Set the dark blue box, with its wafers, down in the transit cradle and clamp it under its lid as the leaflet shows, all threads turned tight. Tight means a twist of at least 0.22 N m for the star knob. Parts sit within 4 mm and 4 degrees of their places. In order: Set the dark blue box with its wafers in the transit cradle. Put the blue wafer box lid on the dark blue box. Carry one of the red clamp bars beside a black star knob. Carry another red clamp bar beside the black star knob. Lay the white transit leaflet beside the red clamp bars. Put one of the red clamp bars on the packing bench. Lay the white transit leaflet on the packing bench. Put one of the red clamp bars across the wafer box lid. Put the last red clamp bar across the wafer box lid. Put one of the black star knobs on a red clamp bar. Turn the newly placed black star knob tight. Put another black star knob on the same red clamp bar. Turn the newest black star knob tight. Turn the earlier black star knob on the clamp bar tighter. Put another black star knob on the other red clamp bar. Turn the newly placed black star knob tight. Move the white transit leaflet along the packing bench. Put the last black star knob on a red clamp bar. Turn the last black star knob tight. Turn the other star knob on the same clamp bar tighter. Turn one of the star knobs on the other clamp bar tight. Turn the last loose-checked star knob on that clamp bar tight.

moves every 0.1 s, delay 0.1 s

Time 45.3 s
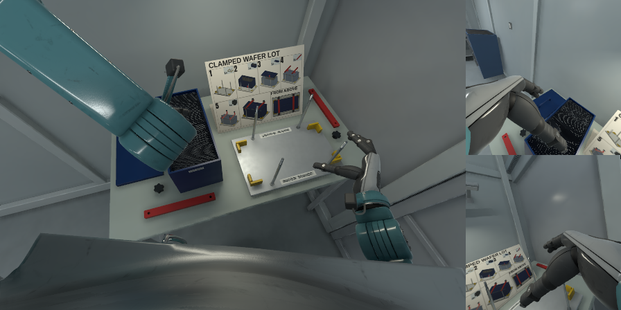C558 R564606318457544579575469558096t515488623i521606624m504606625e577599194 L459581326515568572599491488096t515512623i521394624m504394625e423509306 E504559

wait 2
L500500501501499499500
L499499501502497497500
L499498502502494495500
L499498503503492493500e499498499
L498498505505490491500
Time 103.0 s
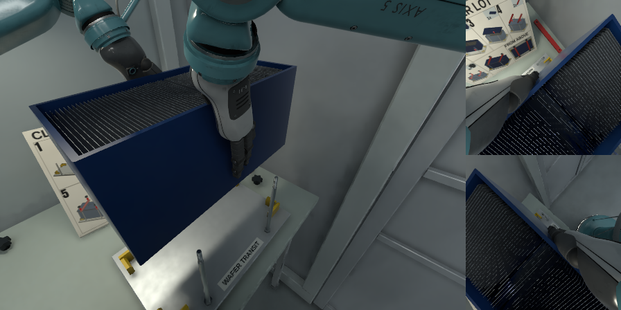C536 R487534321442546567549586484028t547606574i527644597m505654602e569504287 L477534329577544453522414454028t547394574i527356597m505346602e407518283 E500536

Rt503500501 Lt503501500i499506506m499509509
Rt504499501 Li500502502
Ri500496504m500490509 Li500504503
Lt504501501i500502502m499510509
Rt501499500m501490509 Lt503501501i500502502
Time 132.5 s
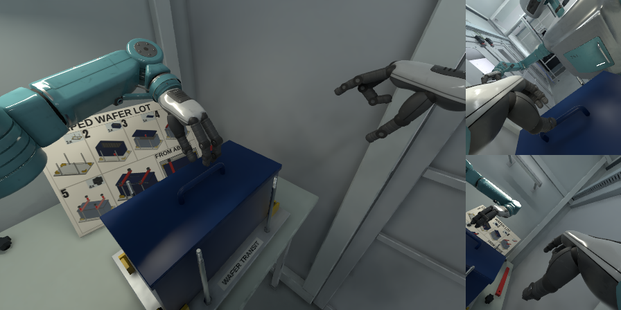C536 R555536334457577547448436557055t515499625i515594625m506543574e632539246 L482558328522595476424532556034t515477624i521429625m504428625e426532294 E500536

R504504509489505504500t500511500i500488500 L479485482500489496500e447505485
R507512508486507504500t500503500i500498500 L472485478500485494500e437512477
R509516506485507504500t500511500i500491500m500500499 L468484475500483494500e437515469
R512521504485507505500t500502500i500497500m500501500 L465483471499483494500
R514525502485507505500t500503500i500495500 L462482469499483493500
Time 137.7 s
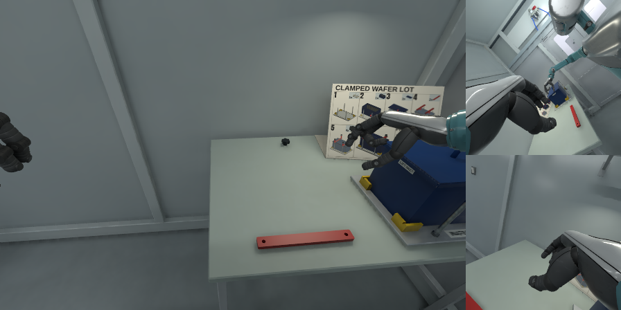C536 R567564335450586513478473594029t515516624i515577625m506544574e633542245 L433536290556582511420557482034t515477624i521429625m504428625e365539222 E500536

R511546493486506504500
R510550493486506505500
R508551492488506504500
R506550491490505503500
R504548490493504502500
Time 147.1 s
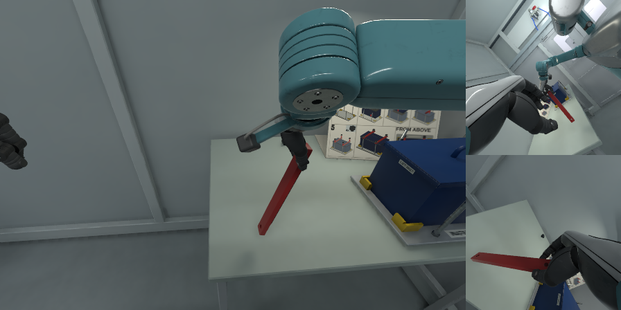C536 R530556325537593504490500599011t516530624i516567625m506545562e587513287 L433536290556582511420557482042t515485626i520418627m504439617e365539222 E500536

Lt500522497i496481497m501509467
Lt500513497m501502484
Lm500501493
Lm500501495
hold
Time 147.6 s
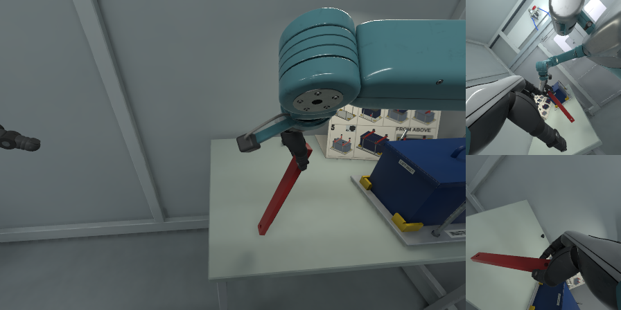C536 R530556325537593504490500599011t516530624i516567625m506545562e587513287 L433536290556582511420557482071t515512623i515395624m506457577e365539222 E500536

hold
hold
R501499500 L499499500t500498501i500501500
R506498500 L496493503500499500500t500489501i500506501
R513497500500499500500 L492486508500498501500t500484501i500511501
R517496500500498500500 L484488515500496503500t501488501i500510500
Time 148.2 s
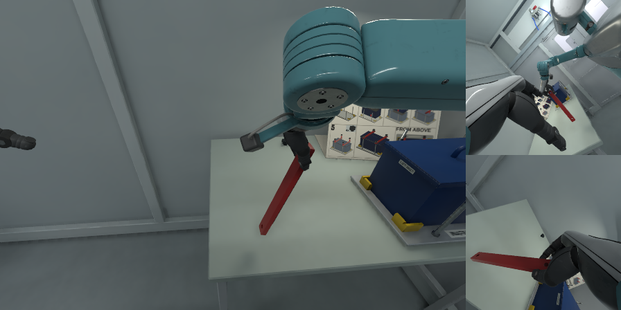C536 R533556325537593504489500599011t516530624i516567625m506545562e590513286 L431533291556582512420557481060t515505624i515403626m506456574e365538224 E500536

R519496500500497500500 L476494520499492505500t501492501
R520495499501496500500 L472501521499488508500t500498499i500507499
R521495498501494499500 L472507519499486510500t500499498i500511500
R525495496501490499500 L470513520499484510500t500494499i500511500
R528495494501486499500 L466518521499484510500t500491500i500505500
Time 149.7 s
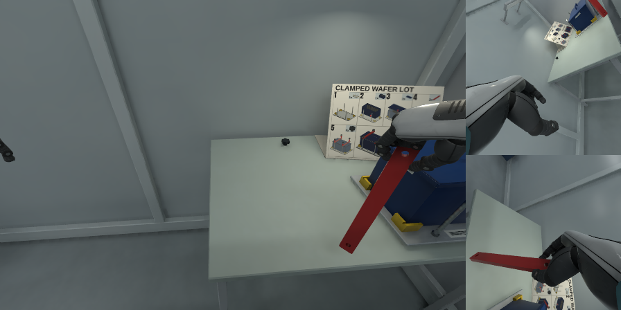C536 R570549313526588539421496562011t516530624i516567625m506545562e633532243 L382560320501597526435521427029t516484625i515423625m506457574e365539224 E500536

R511496483502481498500 L488512507500495503500
R509497483501481498500
R506497484501481498500
R503498484501481499500
R499499485502481499500
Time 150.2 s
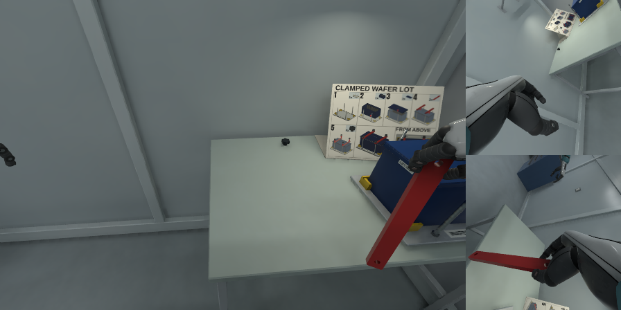C536 R574547305515586548406497534011t516530624i516567625m506545562e635536232 L379563322498597526438519424029t516484625i515423625m506457574e365540225 E500536

R495500486502481498500
R489501486501482498500
R483502486501484498500 L499500500
R480503488501488499500
R479504491500493499500
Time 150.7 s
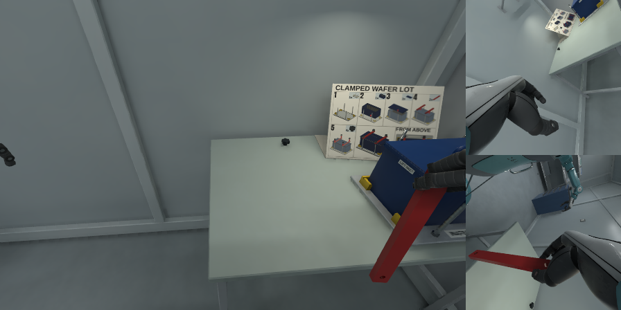C536 R567548297500584554400500501011t516530624i516567625m506545562e636538229 L379563322498597526438519424029t516484625i515423625m506457574e365539225 E500536

R481504494500497500500
R482503496
R484503496
R486503497
R492501498
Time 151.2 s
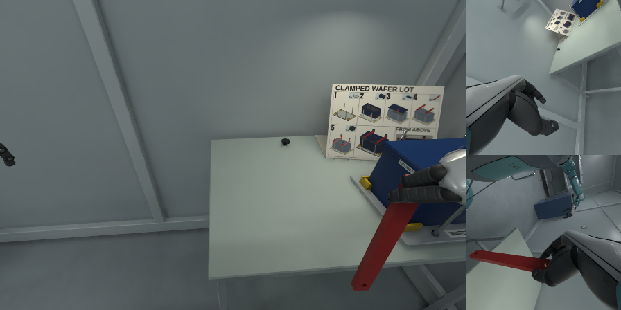C536 R558550295499584554400500499011t516530624i516567625m506545562e635536233 L379563322498597526438519424029t516484625i515423625m506457574e365539225 E500536

R497500499
hold
hold
R500498500 L500499500
R500493499e500495501 L500493499e500495499
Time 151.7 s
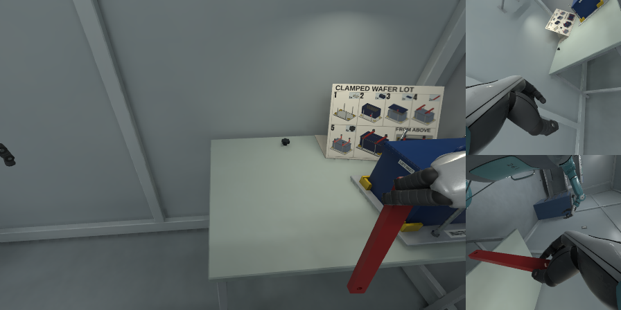C536 R557550295499584554400500499011t516530624i516567625m506545562e635536234 L379563322498597526438519424029t516484625i515423625m506457574e365539225 E500536

R500484498e499489501 L500484498e500486498
R500477498e499484502 L500477498501500501500e501480498
R501476499500500500500e498485504 L500477499e501480500
R500479501e498489506 L500481501500500500500e501483502
R500487502e498495507 L500488502e501486502
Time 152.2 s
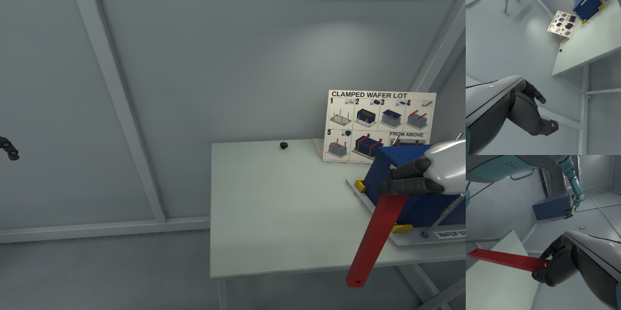C536 R557549298499584554400500498011t516530624i516567625m506545562e635539239 L379562326497596527438519424029t516484625i515423625m506457574e365541228 E500536

Re497503507 L500496502499500500500e501493502
Le501499501
R500500501 Le501501500
Le500501499
R500499499 Le500500499
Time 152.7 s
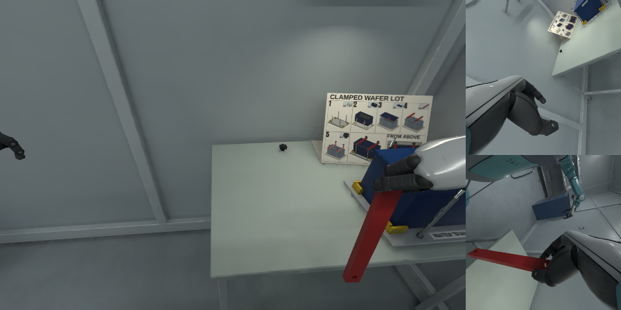C536 R557550300499584554400500498011t516530624i516567625m506545562e634542243 L379563328497597526438519424029t516484625i515423625m506457574e365541231 E500536

hold
hold
B501500499
B503498495
L500500500 B508496488
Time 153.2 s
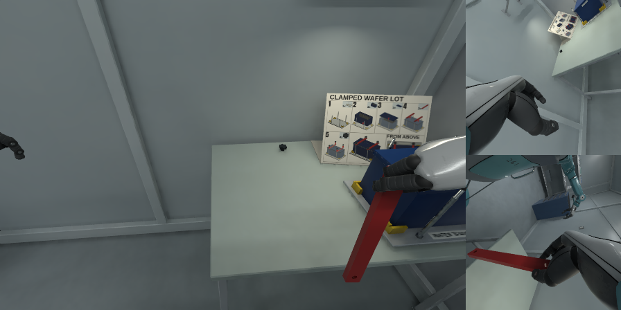C536 R557550300499584554400500498011t516530624i516567625m506545562e634542243 L379563328497597526438519424029t516484625i515423625m506457574e365541231 E500536

B513494480
B518492473
B522489466
B526487459
B530485452
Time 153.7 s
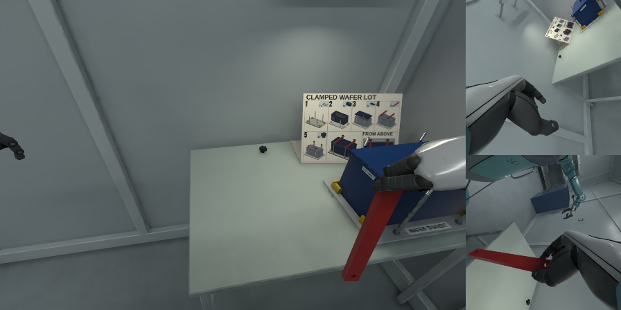C536 R557550300499584554400500499011t516530624i516567625m506545562e634542243 L379563328497597526438519424029t516484625i515423625m506457574e365541231 E500536

B534483446
B537481441
R501500500499500500500 B540479436
B543478431
B545476427
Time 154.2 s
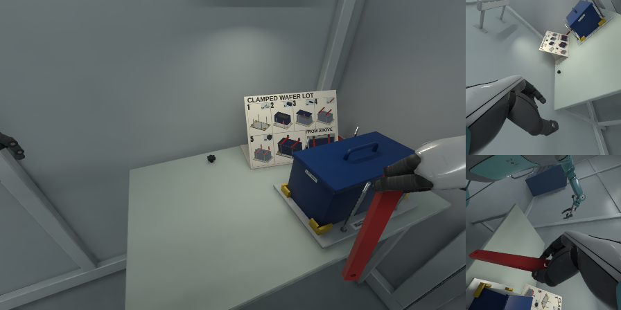C536 R557550300499584554400500499011t516530624i516567625m506545562e632542244 L379563328497597526438519424029t516484625i515423625m506457574e363541225 E500536

R500499500 B547475424
B549474422
B550473420
B551472418
B551472417
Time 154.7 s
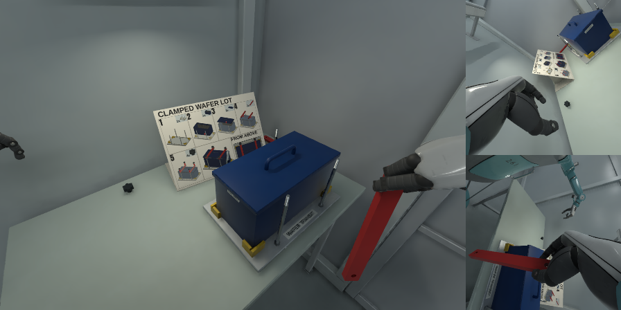C536 R557550300499584554400500499011t516530624i516567625m506545562e631542244 L379563328498597526438519424029t516484625i515423625m506457574e363541223 E500536

B551472417
B551472418
B550473420
B548474422
B546475425
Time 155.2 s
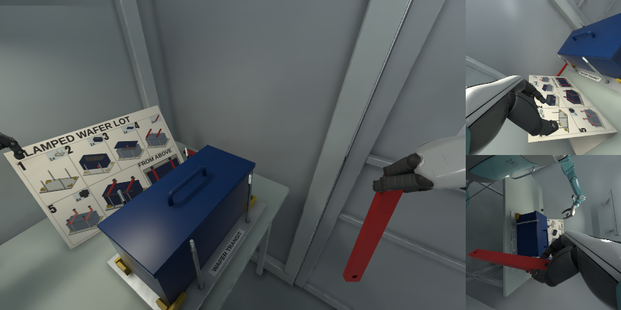C536 R557550300499584554400500499011t516530624i516567625m506545562e631542244 L379563328497597526438518424029t516484625i515423625m506457574e363541224 E500536

B545477428
B543478432
B539480437
B536481442
B533483448
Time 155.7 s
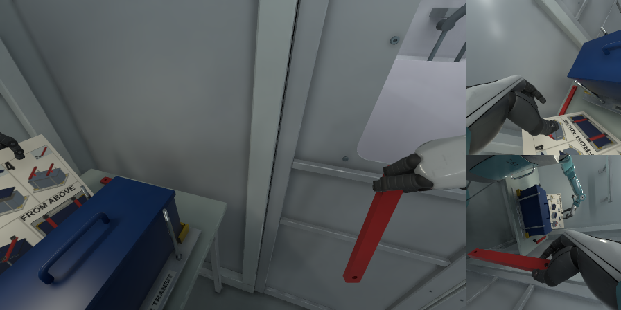C536 R557550300499584554400500498011t516530624i516567625m506545562e634542243 L379563328497597526438518424029t516484625i515423625m506457574e365541231 E500536

B529486454
B525488461
B521490467
B516492474
B511495482
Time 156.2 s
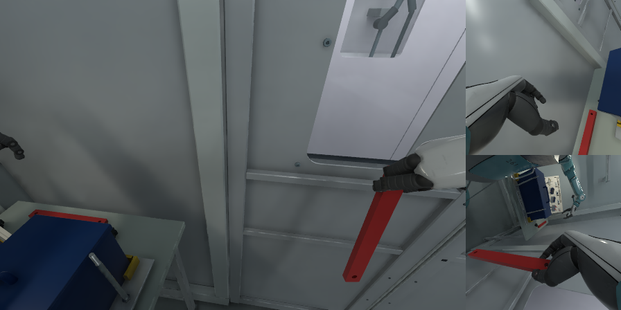C536 R557550300499584554400500498011t516530624i516567625m506545562e634542243 L379563328497597526438518424029t516484625i515423625m506457574e365541230 E500536

B507497490
R499499499
hold
hold
hold
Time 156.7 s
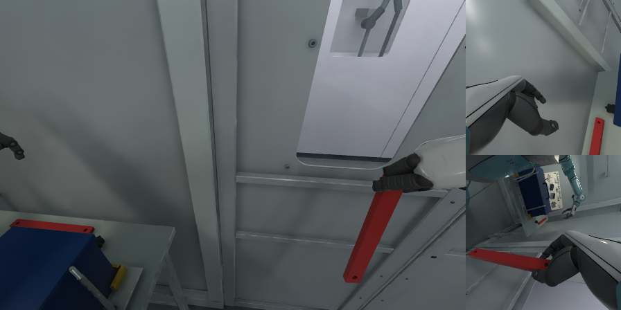C536 R557550300499584554400500499011t516530624i516567625m506545562e634542243 L379563328497597526438519424029t516484625i515423625m506457574e365541231 E500536

hold
L491509505500497502500
L481517509499493504500
L477521511499492505500
L477521511500492505500
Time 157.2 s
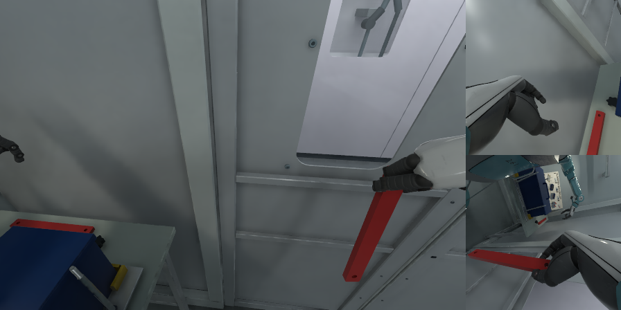C536 R557550300499584554400500499011t516530624i516567625m506545562e634542243 L374568330492597525442516420029t516484625i515423625m506457574e365541231 E500536

L478521511500491505500
L477522511499491505500
L474528512499489507500
L471535513499487509500
L470539513499486509500
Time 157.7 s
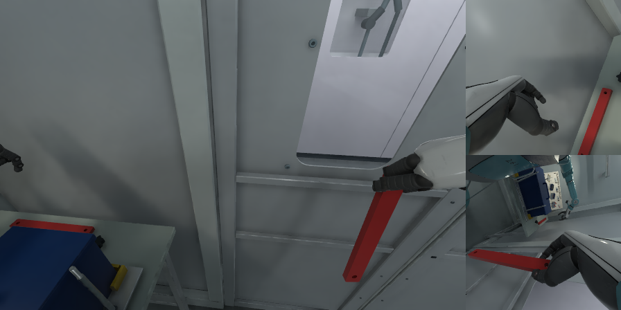C536 R557550300499584554400500499011t516530624i516567625m506545562e634542243 L359583337476595520458508410029t516484625i515423625m506457574e366544236 E500536

L470540512499485510500
L472540511499484510500
L474541509499485510500
L477542506499486510500
L480542504500488508500
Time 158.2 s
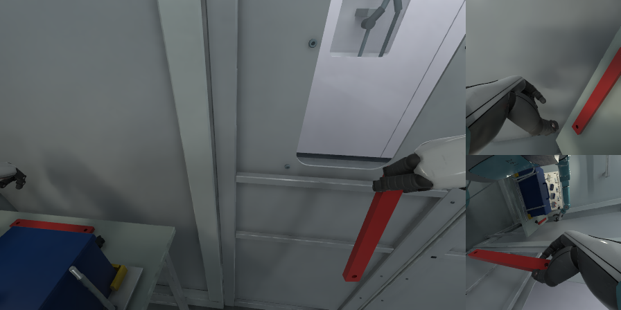C536 R557550300499584554400500499011t516530624i516567625m506545562e634542243 L343604341457590508482500402029t516484625i515423625m506457574e368550244 E500536

L485538500500492506500
L490534497500495504500
L494530494500497502500e502506503
L498525493
L499514495
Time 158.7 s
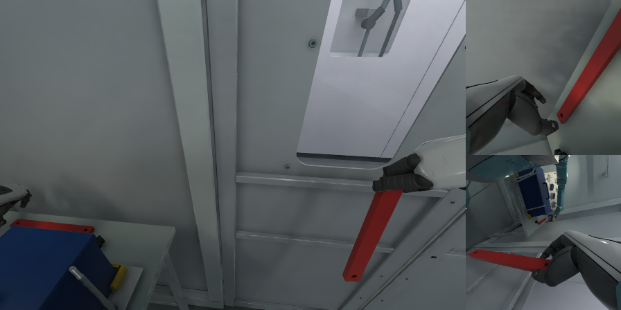C536 R557550300499584554400500499011t516530624i516567625m506545562e634542243 L338620339451587503491499400029t516484625i515423625m506457574e370555247 E500536

hold
hold
hold
hold
L500507502501500501500
L500514504501501502500
